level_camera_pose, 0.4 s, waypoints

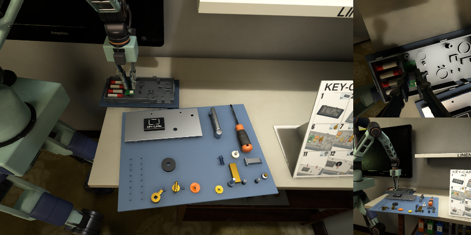R -160 560 564, 1 100 -1, 100 -1 -1, 15. Base. Camera 613, 2 81 59, 100 -3 0
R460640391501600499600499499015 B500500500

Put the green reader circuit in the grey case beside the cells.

R460641391501600499600499499012
